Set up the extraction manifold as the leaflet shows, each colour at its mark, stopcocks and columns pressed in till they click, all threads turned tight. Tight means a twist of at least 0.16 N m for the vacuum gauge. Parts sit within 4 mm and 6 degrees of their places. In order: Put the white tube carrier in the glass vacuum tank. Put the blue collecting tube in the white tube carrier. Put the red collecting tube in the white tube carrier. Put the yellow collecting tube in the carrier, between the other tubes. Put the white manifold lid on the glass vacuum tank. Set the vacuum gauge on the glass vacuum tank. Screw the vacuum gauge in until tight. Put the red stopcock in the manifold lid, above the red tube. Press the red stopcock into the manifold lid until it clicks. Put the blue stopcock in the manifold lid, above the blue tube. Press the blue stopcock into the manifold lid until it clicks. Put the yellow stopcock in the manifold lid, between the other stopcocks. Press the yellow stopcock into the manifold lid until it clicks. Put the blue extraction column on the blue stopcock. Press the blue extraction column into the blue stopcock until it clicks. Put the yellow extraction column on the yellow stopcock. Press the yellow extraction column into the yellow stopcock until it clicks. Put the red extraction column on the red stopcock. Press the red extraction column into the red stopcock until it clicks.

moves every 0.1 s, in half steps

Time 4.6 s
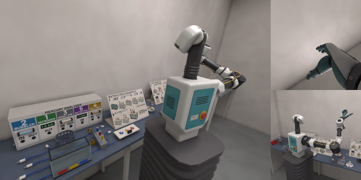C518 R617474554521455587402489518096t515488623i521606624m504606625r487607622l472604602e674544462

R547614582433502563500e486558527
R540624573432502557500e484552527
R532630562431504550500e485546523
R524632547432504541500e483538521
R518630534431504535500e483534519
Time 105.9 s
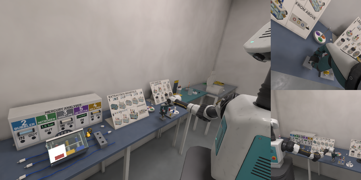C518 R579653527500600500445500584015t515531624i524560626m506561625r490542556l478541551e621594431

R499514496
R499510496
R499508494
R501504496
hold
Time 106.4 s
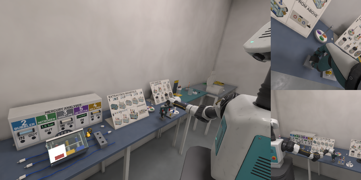C518 R580656527500600500445500584015t515531624i524560626m506561625r490542556l478541551e618595431

hold
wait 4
Rt501511497i499493498m500495498
R499494496t500501500i500499500m500499500
Rt500498500i500502500m500502500
Rt500496500i500504500m500504500
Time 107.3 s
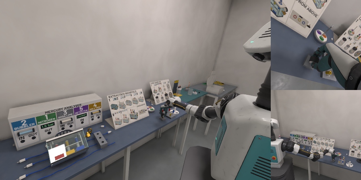C518 R579656527500600500445500584019t514529625i524562626m506563626r490542556l478541551e618595431

Rt500491499i500512499m500510499r500499502l500499501
Ri500510500m500508500r501497503l501497503
Rt501496500i500506500r500499506l501498505
Ri500501500r500500504
Rr500499503
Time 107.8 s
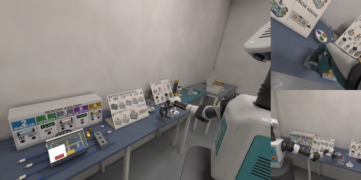C518 R579656527500600500445500584035t515521624i524572626m506571625r490540562l479539556e618595431

Rt500501500r500500502l500500502
Rr500500502
Rr500500502l500500502
Rr500500502
R501490496r500500502l501500502
R501466494
R499438496t500494500i500506500m500506500
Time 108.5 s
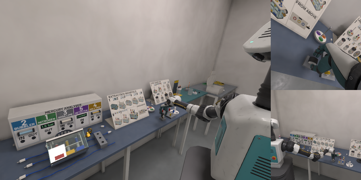C518 R579652527500600500445500584035t515522624i524572626m506572625r490540566l479539560e620594431

R495414497498502500500t500482500i500518500m500518500
R491400497492504501500t500472500i500528500m500528500
R485392494486508502500t500473498i500524499m500527499
R480392491483512505500t500483498i500514498m500517499
R479396485483512505500i500506498
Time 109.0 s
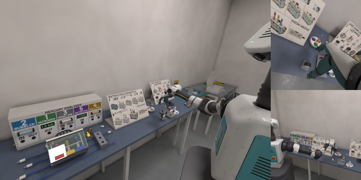C518 R576627526497599490451507587096t515489623i524604625m506605625r490540566l479539560e624585435

R481394481482512503500i500503499
R484394476483512505500
R486394474483514505500
R487396472483512505500
R487400470483512507500
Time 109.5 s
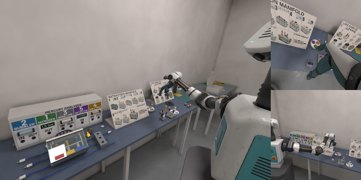C518 R572600519491597476460519590096t515488623i524606624m506606625r490540566l479539560e619577440

R489406469485512506500
R491414471486510504500
R494432475490508504500
R497454480492506503500
R500476488
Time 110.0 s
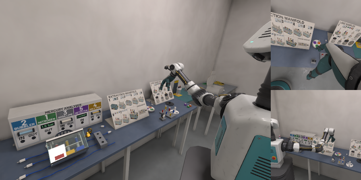C518 R570583514485593468467526591096t515488623i524606624m506606625r490540566l479539560e614571442

R501490494
hold
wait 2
B501500503
B504500510
B509501521
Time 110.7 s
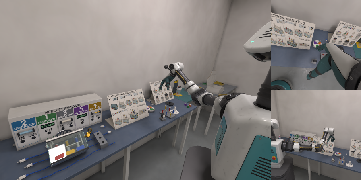C518 R567583514485593467465526590096t515488623i524606624m506606625r490540566l479539560e611571443

B513501533
B518502543
B522502553
B525503561
B527503568
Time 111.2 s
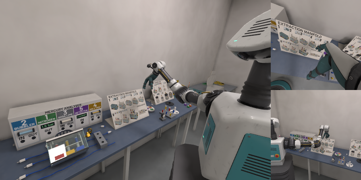C518 R525583512491593465451526583096t515488623i524606624m506606625r490540566l479539560e581571450

B529503572
B531504577
B532505581
B532504581
B532504579
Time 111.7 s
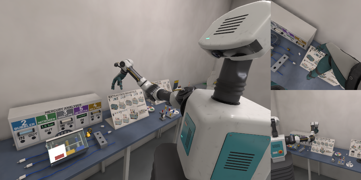C518 R458583493502593464429526566096t515488623i524606624m506606625r490540566l479539560e529571449

B531504575
B529504570
B526503565
B523502557
B519502549
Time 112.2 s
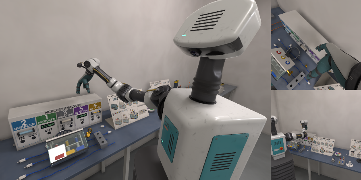C518 R405583460511593466415527545096t515488623i524606624m506606625r490540566l479539560e485571436

B515502538
B511501528
B507500516
hold
R506496499
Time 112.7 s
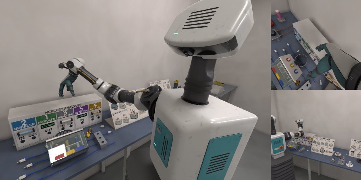C518 R388583445514593467411527538096t515488623i524606624m506606625r490540566l479539560e471571429

hold
hold
hold
hold
hold
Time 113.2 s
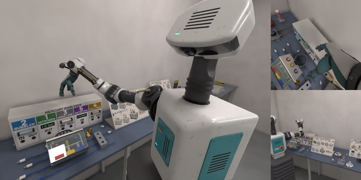C518 R389583445514593467411526538096t515488623i524606624m506606625r490540566l479539560e470571428

hold
hold
R501524482495506493500
R499552466489512483500
R498572450484516478500
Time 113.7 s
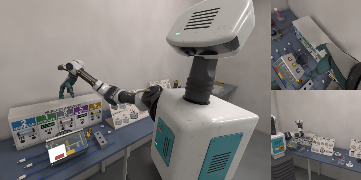C518 R388588442517591463414533540096t515488623i524606624m506606625r490540566l479539560e469573426

R502574447484518476500
R506578446484520474500
R509578454482520477500
R511584468480520479500
R511592480481522481500
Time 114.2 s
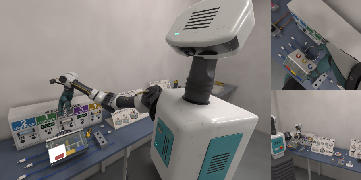C518 R389609430527579445431556546096t515488623i524606624m506606625r490540566l479539560e467582420

R510598488483524480500
R510598486485524482500
R512588476487522480500
R514572463486520478500
R514546459487516480500
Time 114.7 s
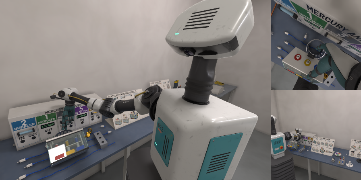C518 R391633424528564429454574548096t515488623i524606624m506606625r490540566l479539560e465587414

R514528461490512485500
R510512476494506491500
hold
hold
hold
hold
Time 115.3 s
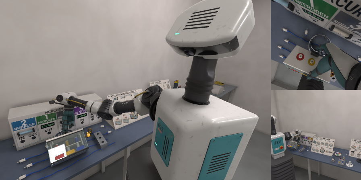C518 R393637419529558424462580547096t515488623i524606624m506606625r490540566l479539560e464588411

hold
hold
R510502486500500502500
R517508477
R521512476
R519510481
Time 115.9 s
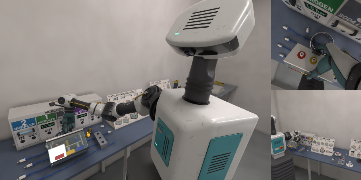C518 R395640416528559424462579547096t515488623i524606624m506606625r490540566l479539560e468593413

R516510485
R512506488
R507502493
hold
hold
Rt500505501i500492501m500494500
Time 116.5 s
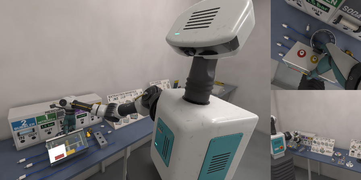C518 R396642414528559424462580547096t515488623i524606624m506606625r490540566l479539560e472595415

Ri500491501
Rt500508501i500493501m500494500
Rt500507500i500499500m500494500
Rt500502500i500497500m500499500
Rt500511502i499491501m500492501r500501499l500500499
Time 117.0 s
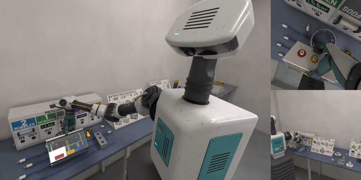C518 R396642414528559424461579547091t515495624i524600625m507602625r490540566l479539560e472595415

Rt500522503i499485502m499486501r500500497l500500497
Rt501531501i499482502m499482500l501500497
Ri499482502r500500497
Rt501531501i499482502r500500497l501501497
Rr500500497
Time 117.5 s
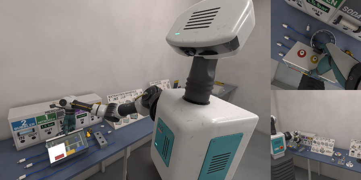C518 R396641414528559424461579547087t515496625i524598625m507598625r490540562l479539556e472595415

Rr500500497l500500498
Rt501532500m499486500r500501497l500500498
hold
hold
Rr499501498l500501499
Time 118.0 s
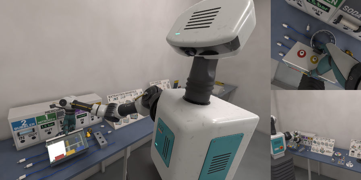C518 R397641414528559424461579547087t515496624i523597625m506597625r490541558l479540553e472595415

R504496497
R506494497502500502500
R507494495505500503500r500501499l500501499
R509492492507500505500
R512488488507500507500
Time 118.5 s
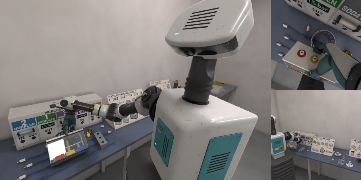C518 R397641413527562426459577550086t515496624i524597625m506598626r490542556l478541551e474596417

R516486485509500509500
R518484483512500510500
R517484481514500510500
R517486481514500510500
R518486483514500510500
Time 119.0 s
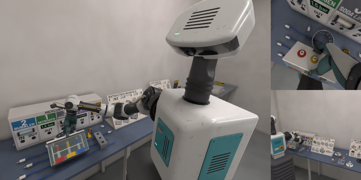C518 R400639409521572433453567557086t515496624i524598625m506598626r490542556l478541551e483597423

R514490486509500509500
hold
R504496497
hold
hold
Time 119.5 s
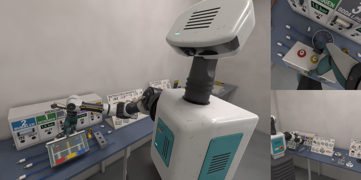C518 R401638408519574436451564559086t515496624i524598625m506598626r490542556l478541551e487597426

R504496497
hold
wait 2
R505494495503500504500
R509492491507500505500
R512492488509500507500
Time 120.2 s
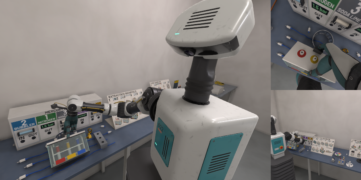C518 R402637407517576438450561561086t515496624i524598625m506598626r490542556l478541551e488596427

R514490486511500508500
R516490483512500510500
R517490481514500512500
R519490481514500512500
R519492479514500512500
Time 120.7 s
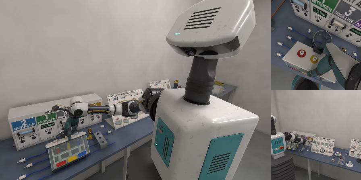C518 R405636403509585448444548568086t515496624i524597625m506598626r490542556l478541551e494596431

R517494479514500512500
R517494479516500512500
R519494479516500510500
R517496481514500512500
R517496481514500512500
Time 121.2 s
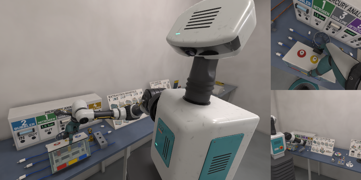C518 R409636398499591460439532573087t516496624i524597625m506598626r490542556l478541551e499601429

R517498481514500512500
R515498481514500510500
R516498483514502510500
R514500484512502510500
R512500486511500508500
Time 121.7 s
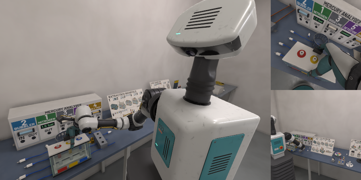C518 R413636394490595470438517576087t515496624i524597626m506597626r490542556l478541551e504612419

R510500488511500508500
R510500488511500508500
R508500489509500507500
R509500491509500505500
R507500493507500505500
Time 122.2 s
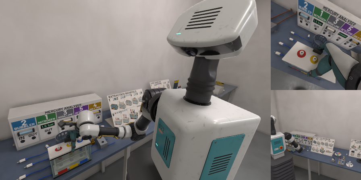C518 R415637391484596478437507577087t516495624i524597626m506597626r490542556l478541551e508621409

R505500495507500505500
R505498495507502505500t499533500i500484501r500501500
R503498495
R503498495504500501500
R503498495504500501500
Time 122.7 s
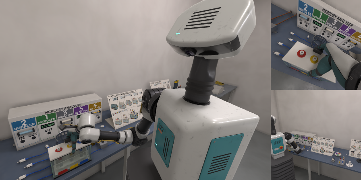C518 R416637390481597483437502578086t515496624i524597625m507598626r490543556l478541551e511625402

R503496495502500502500
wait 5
Rt502532500i499482501
hold
hold
hold
Rt502524502i499487502m500489500
Rt500508501i500496501m500496500
Rt500499500i500501500m500501500
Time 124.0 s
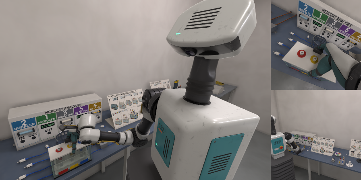C518 R416637390480597483437501578088t514495624i524598625m507598626r490543556l478541551e511625401

Rt500497500i500503500m500503500
Rt500496500i500505500m500505500
Rt501494499i500507499m500507500r500499502l500499501
Rr500498506l501498505
Rr500499504l500499504
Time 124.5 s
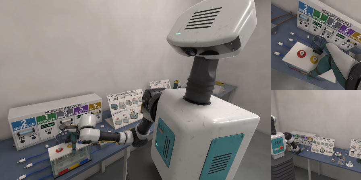C518 R416637390480597483437501578096t515488623i524606624m507606626r490541560l478540554e511625401

Ri499501500l500499503
Ri499500500r500500502l500500502
hold
Rt500501500r500500502l501500502
Ri500499500r500500502
Rr500500502l500500502
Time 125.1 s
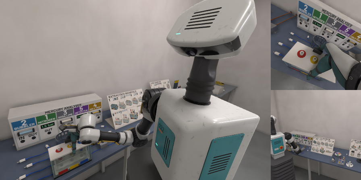C518 R416637390480597483437501578096t515487623i523606624m507606626r490541563l479539558e511625401

Rr500500502l500500502
R501492496i501501500
R503464495r500499501
R500432498r500499501
R487412506504494497500
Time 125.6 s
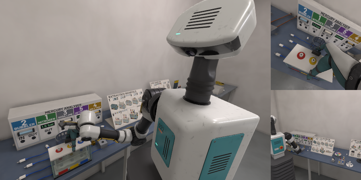C518 R416631390480597483437501578096t515488623i524605625m507606626r490540566l478539560e508624403

R470412517505486495500t500509502i500494501m500494500
R452440532509478491500t500515502i500488501m500488500
R439468548512470486500
R436482559512466484500t500508500i500494498m500489499
R443480562512466484500i500493499m500489500
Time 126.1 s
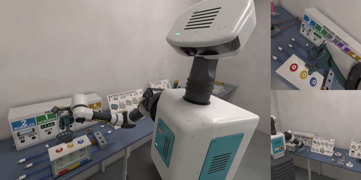C518 R405618401493599488422502563075t515503626i524592626m507593625r490540566l478539560e493607421

R448478567510466486500i500489500m500488500
R453478572508464487500t500502498i500487500m500488500
R462478579506464489500t500509500i500488500m500488500
R469478582505464491500t500511500i500493500m500493500
R479480570501470494500t500511500i500495500m500495500
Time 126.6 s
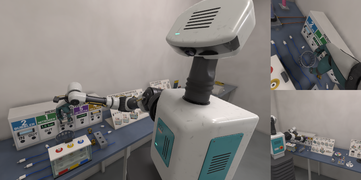C518 R394613421509600495407510535048t515512625i524575625m507575625r490540566l478539560e488587434

R488484551501478496500t500510500i500496500m500496500
R494490525t500502500i500496500
Rt501510498i499492499m500493498r500500498l501500498
R500496498500500500500t500504499i500498499m500498499r499500500l501500500
Rt500513498i499496499m500495499r500500498l500500498
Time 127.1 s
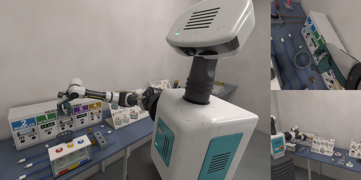C518 R392611428511599496404512526028t516524624i523567625m507568624r490540565l479539559e488582436

Rt499498501i500504501m500503501r500500501l500500501
Rm500504501 B499500498
B496500490
B491500479
B487499467
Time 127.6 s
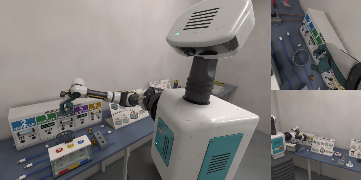C518 R396611433511599496405512529034t515523624i523571626m507571625r490540566l479539560e493582438

B482499457
B478500447
B475500440
B473500432
B471500427
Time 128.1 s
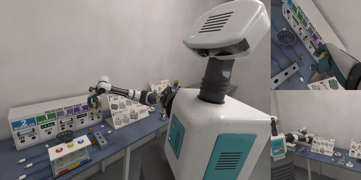C518 R433611463510599494413512547034t515523624i523571626m507572625r490540566l479539560e528581448

B469500423
B468500421
B468500420
B468501421
B469500424
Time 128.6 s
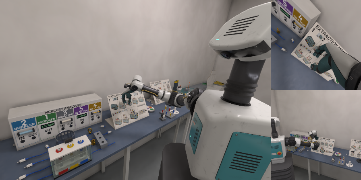C518 R494611491508599491430512571034t515522624i523571626m507572625r490540566l479539560e581582449

R501496494 B471500430
B474500436
B477500443
B481500452
B485500462
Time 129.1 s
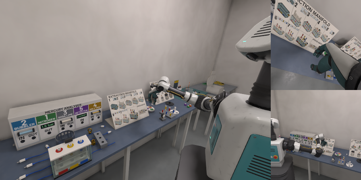C518 R547611499505599489448512585034t515522624i523571626m507572625r490540566l479539560e621581439

B489500472
B493499483
hold
hold
hold
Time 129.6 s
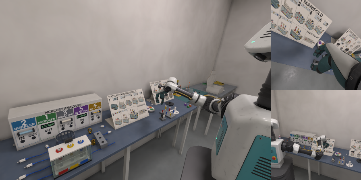C518 R559611500505599489453512587034t515522624i523571626m507572625r490540566l479539560e630582435

hold
hold
hold
hold
hold
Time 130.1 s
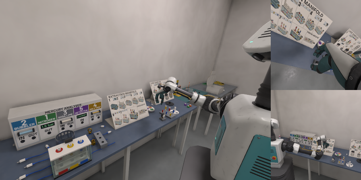C518 R559611500505599489453512587034t515522624i523571626m507572625r490540566l479539560e630581436

hold
R511512518502498500500
R522530539502496502500
R535546555505496503500
R544554562507494503500
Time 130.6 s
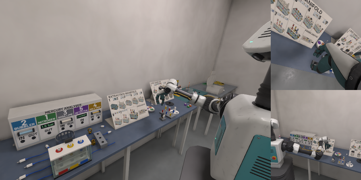C518 R563617507504599491451510587034t515522624i523571626m507572625r490540566l479539560e631582435

R551558563507494503500
R552560561509494503500
R553560554511496504500
R552560548511496504500
R542560534
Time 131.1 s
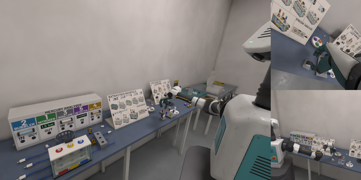C518 R577634523501600498446503584034t515522624i523571626m507572625r490540566l479539560e630585434

R523558517505498503500
R509550503
R502534498
R499516496
hold
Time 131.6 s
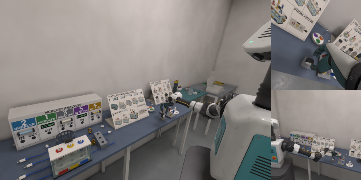C518 R580645526499600499446500584034t515522624i523571626m507572625r490540566l479539560e626590432

hold
hold
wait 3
R502520498502492500500
R502542500502484498500t500506500i500494500m500495500
R500548498502486500500
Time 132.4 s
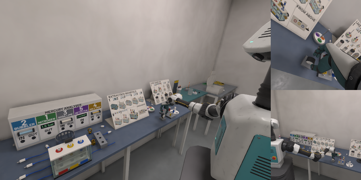C518 R581650526500600500441500581031t515524625i523569626m507570625r490540566l479539560e623592432

R497536496t500506500i500494500m500495500
R499520494t500505500i500494500m500495500
Rt500504500i500494500m500495500
Rt500504500m500495500
Rt500499500i500499499m500495500
